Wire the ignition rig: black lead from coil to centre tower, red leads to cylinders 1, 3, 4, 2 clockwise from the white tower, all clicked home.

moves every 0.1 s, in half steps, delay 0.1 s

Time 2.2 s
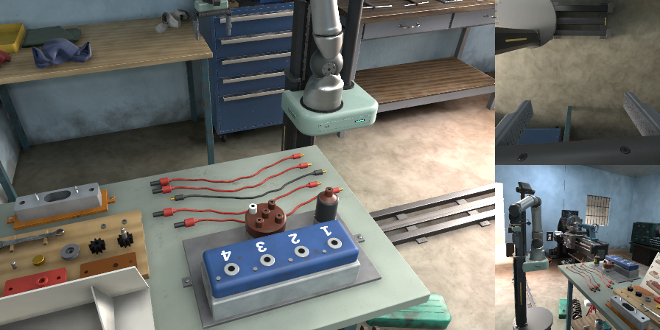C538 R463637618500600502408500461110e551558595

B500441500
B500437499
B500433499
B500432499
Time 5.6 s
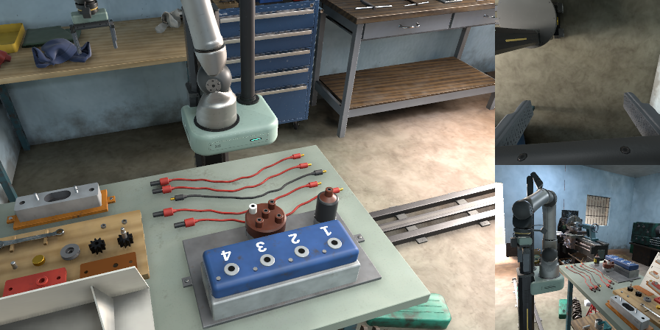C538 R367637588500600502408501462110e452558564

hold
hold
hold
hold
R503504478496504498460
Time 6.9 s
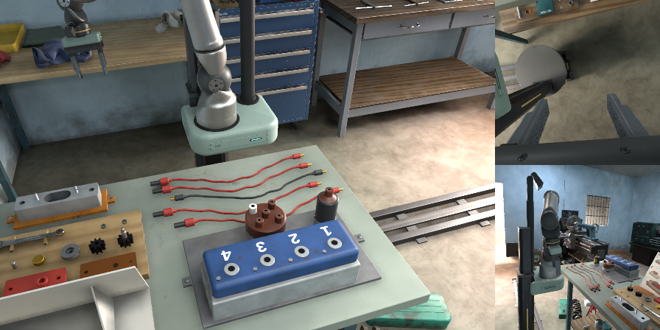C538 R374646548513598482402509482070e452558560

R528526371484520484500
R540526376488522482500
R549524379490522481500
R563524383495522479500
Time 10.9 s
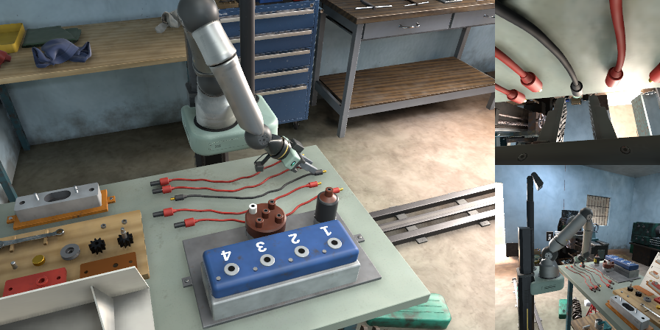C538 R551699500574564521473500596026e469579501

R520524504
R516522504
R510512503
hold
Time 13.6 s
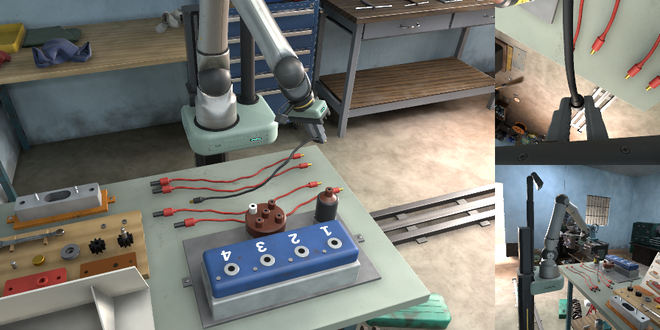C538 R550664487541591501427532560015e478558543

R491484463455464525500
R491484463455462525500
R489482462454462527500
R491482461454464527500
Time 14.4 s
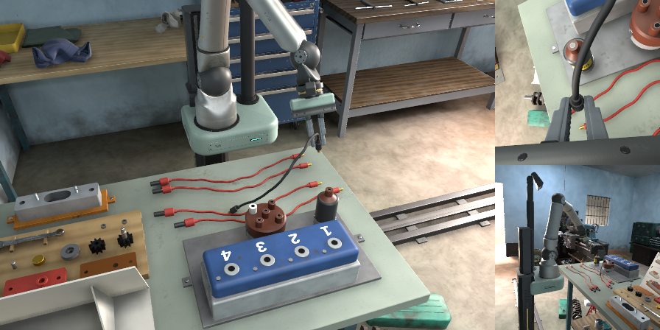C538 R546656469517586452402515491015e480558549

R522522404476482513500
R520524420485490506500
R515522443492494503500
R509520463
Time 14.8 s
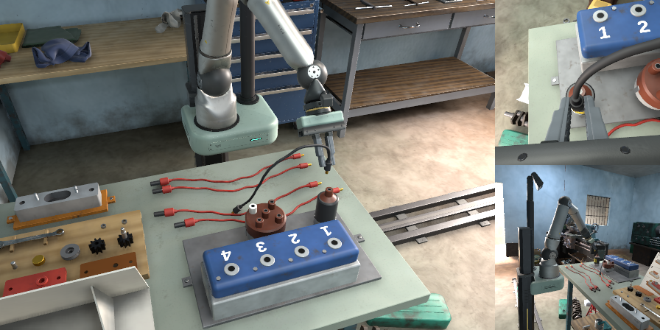C538 R550660450517578440403501474015e487561535

R502512482498500502500
hold
hold
hold
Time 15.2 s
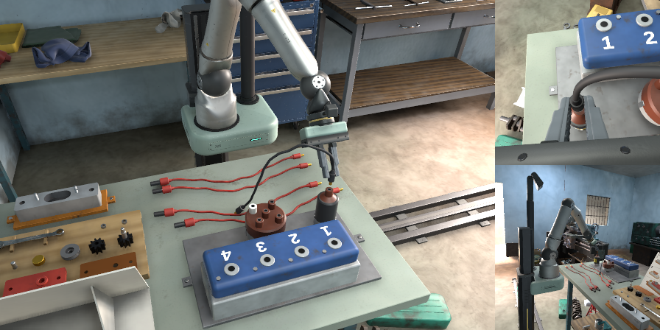C538 R552663445517577438404500473015e489563531

hold
R500500500
hold
hold
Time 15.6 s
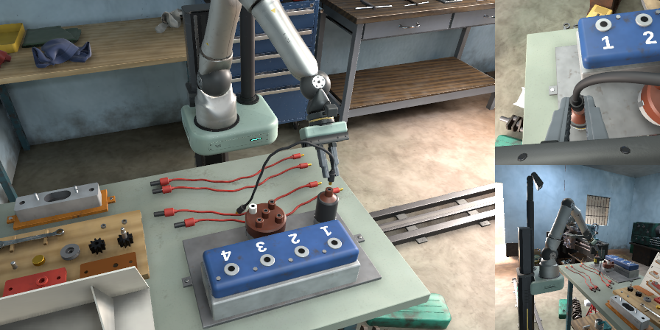C538 R552663445517577438404500473015e489563531

hold
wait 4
R500506498
R498514498
R498516498
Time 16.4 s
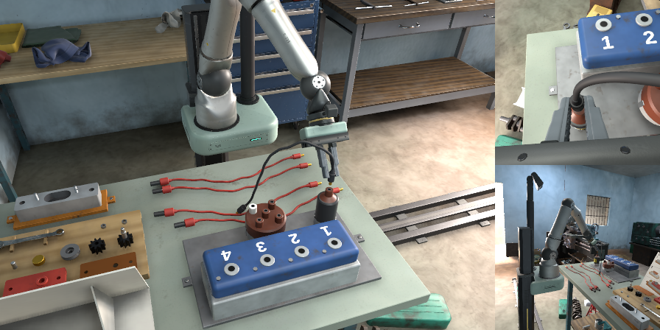C538 R552664445517577438404500473015e489564531

R500512500
R502512500e499504490
R500516500
R498520500
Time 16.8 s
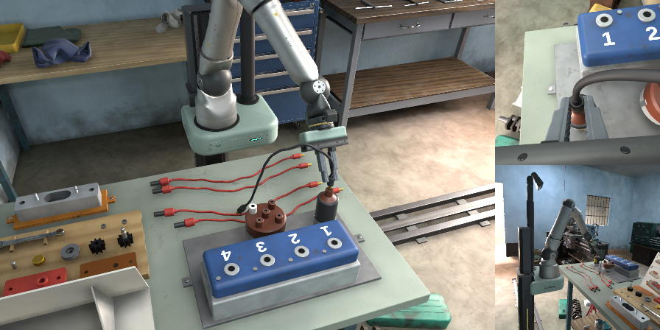C538 R552667445517577438404500473015e490564529

R500524500
R500528500
R500526500
R500524500
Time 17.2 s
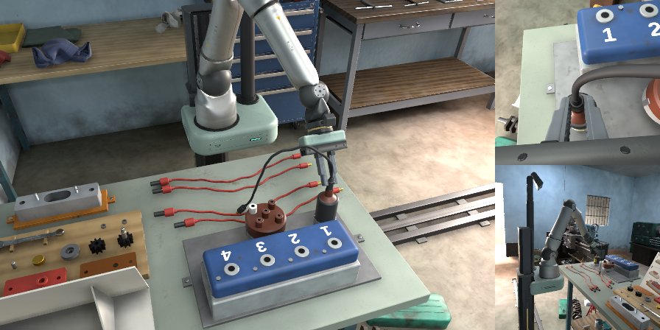C538 R552670445517576437404500473015e492565528

R500516500
R500508500
R500498500
R500496500
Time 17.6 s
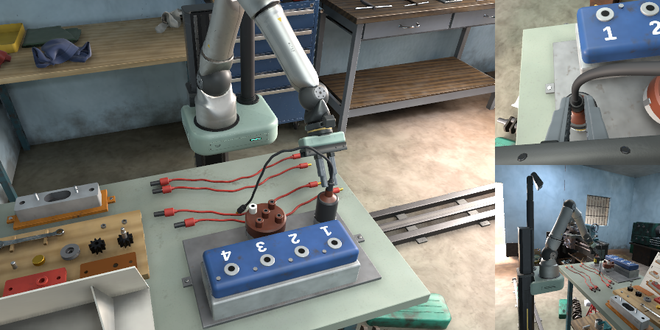C538 R552670445517576438404500473015e492565528

hold
hold
R500496500500500500521
hold
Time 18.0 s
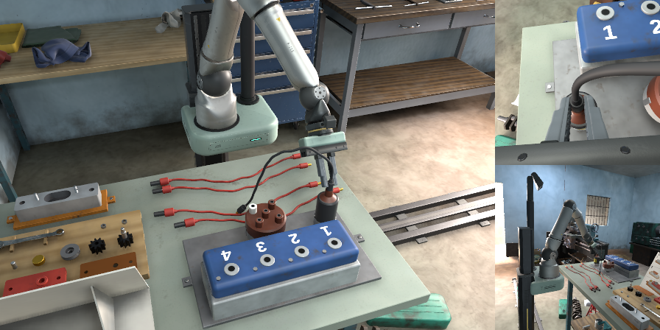C538 R552670445517577439404500473015e492565527

hold
hold
R500498502
R496484514
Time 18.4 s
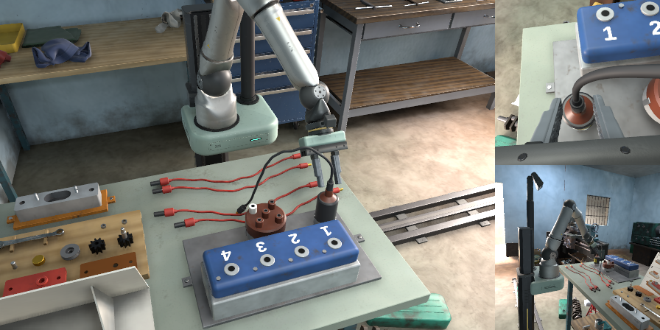C538 R552670445517577439404500473036e492565528

R492466529
R486450549500498502500
R479444568503496504500
R469460591508494513500
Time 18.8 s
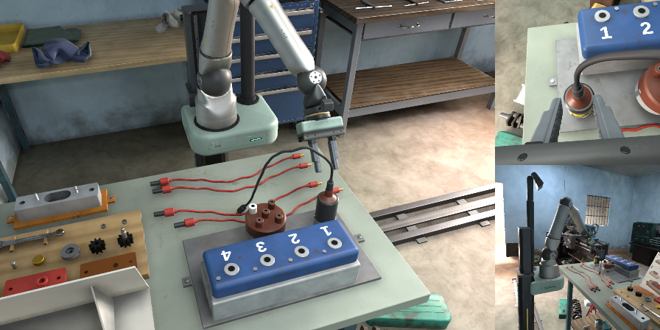C538 R549661453517577439404499472036e487562535

R455486599511490524500
R429518572514486530500
R405544536516486532500
R390558506516486530500
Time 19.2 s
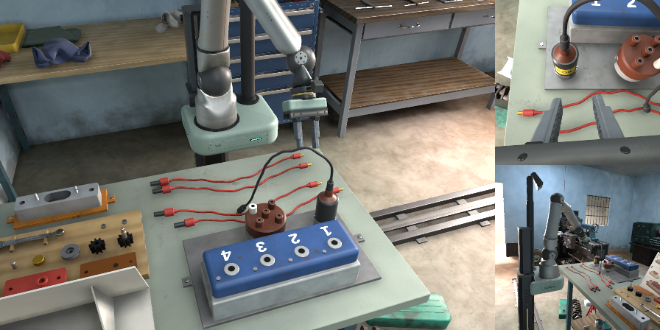C538 R537660470508584447408485464036e479557551

R388560490516486530500
R389558484515486528500
R393556485513488528500
R403548488511490526500
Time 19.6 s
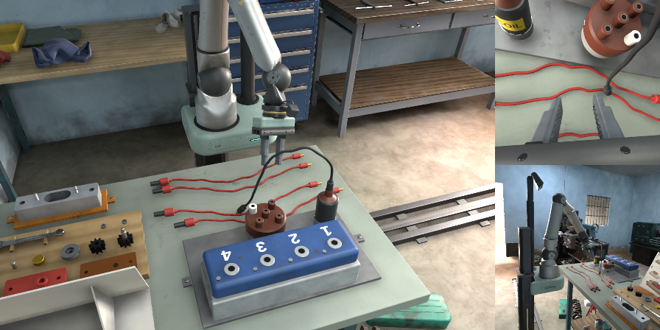C538 R512673468494590457417471452036e478558548

R419540490511492522500
R442528493508494515500
R463518493505496509500
R482510498501498504500
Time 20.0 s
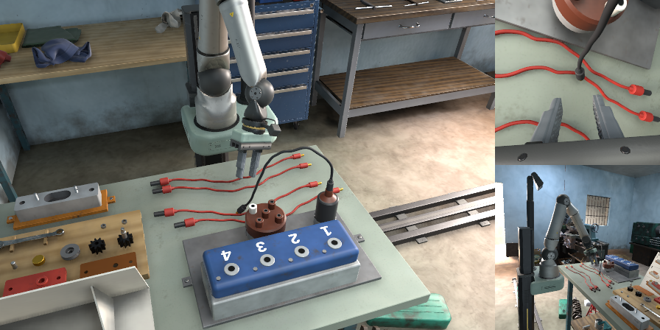C538 R497681466483591462425464444036e477559541

hold
hold
hold
R501516488498502500494
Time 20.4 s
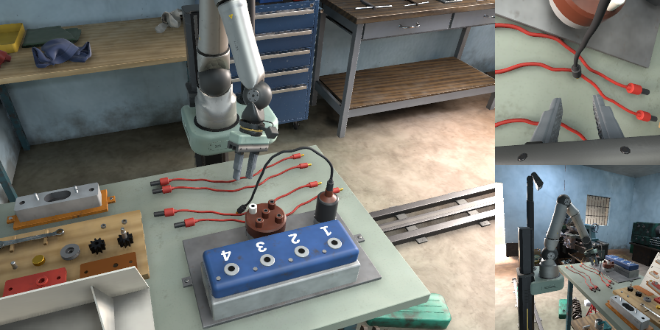C538 R495682466483591463426463444036e478559540

R501536474496504501500
R502554464496508503500
R503560460494510501500
R500554464494506501500
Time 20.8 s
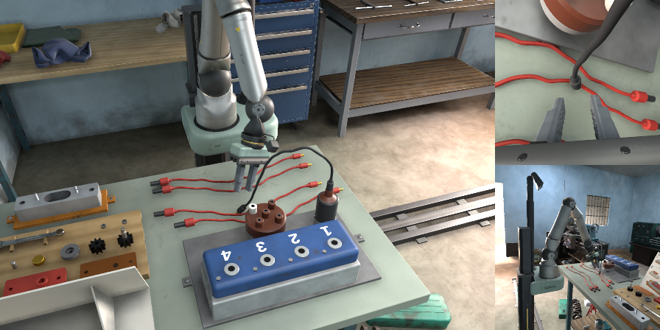C538 R495691460480590461424460448030e481562530

R498544471496504501500
R496532481
R496526487
R495514493
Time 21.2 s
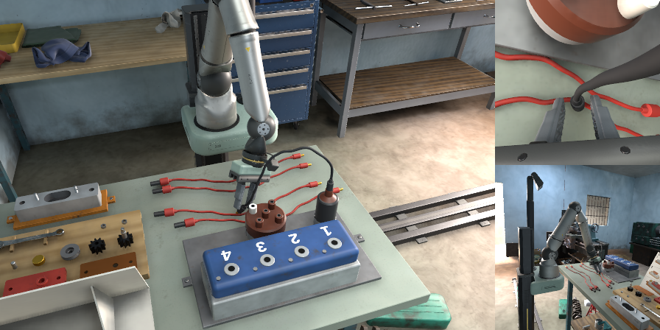C538 R495700455478589459423459451030e487568518

hold
hold
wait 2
R500500500500500500470
hold
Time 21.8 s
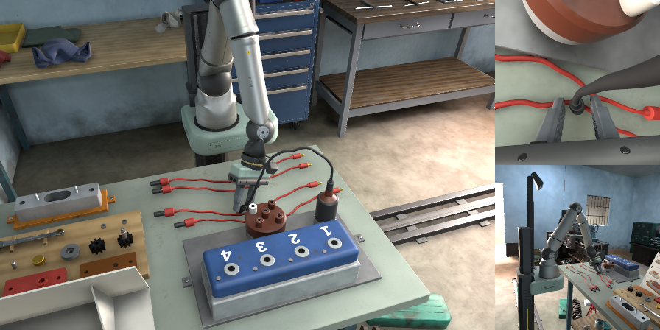C538 R494701454478589459423459451030e488570517

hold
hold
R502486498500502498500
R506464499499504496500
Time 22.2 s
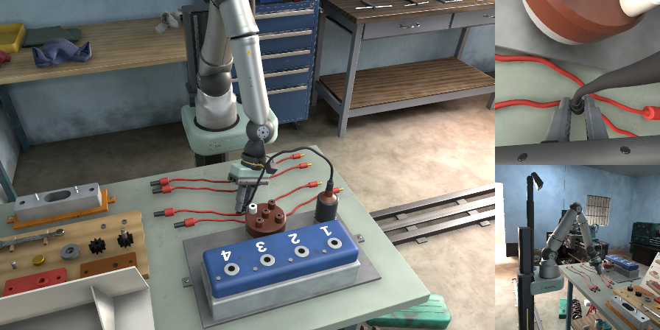C538 R494701454478589459423459451015e488570517

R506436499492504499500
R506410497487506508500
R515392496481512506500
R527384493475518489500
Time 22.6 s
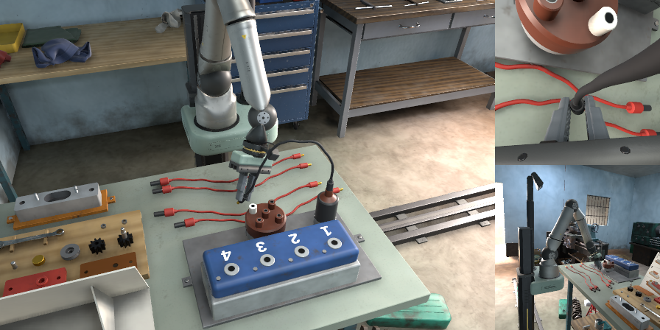C538 R496688454476586455422455456017e484564527

R535398492471522472500
R543422491469526460500
R544452471474524450500
R540480436481522443500
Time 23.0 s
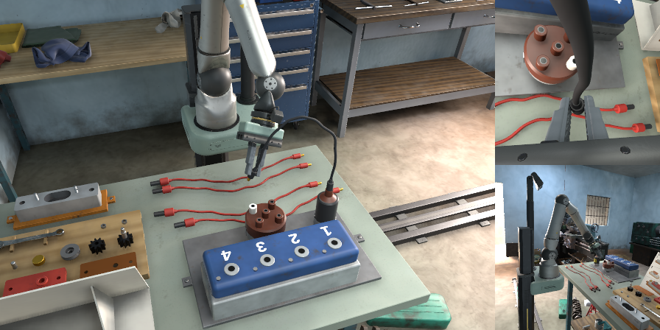C538 R503666452482579441409464480015e479558544

R531504413490516448500
R521520412498508466500
R509524429500502482500
R502526450
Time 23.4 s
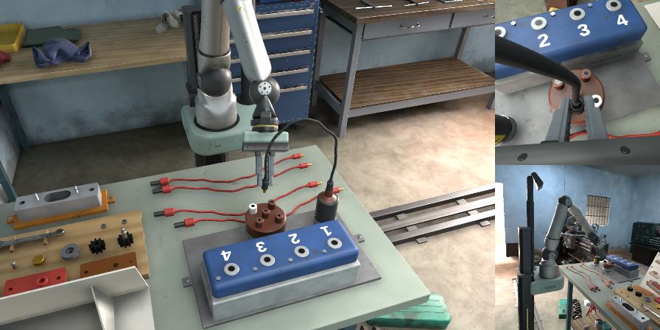C538 R510665436502577436400497494015e481561536

R499518474
R501508490e500506486
hold
hold
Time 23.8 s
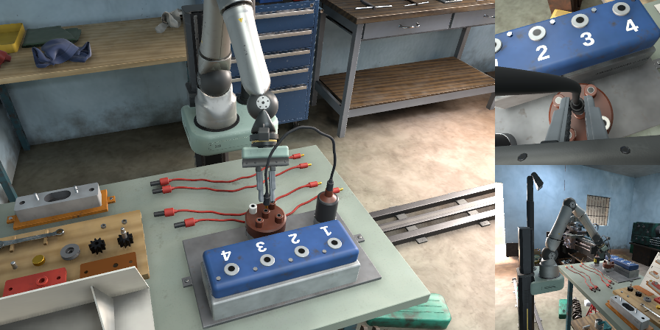C538 R511669429504577436400500493015e482563528

hold
hold
R498506500
R498514502
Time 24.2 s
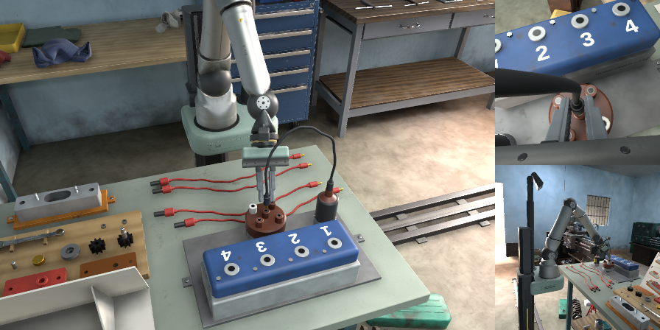C538 R511669429504577436400500493015e482563528

R498518502
R500518500
R500520500
R500524500
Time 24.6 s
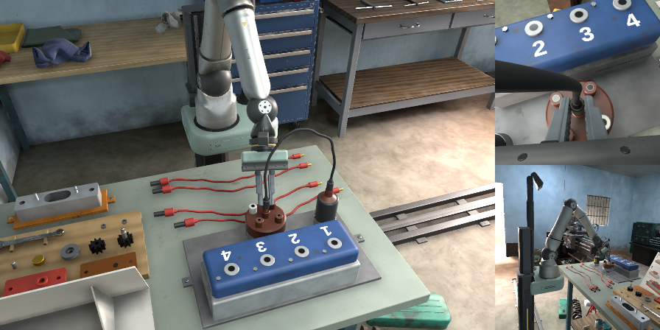C538 R510672429504577436400500493015e484564527

R500526500
R500526498
R500526498
R500516498
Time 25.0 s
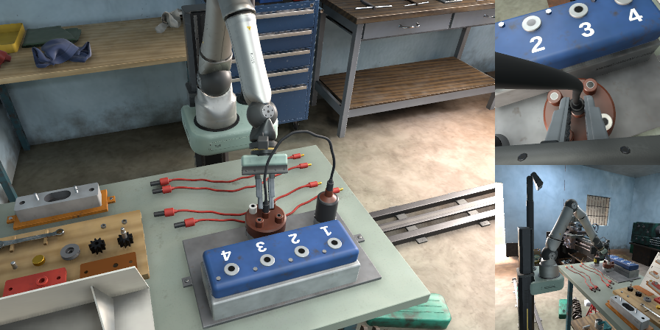C538 R510675429504576435400500493015e485565525

R500508498
R500498498
R500496498
hold
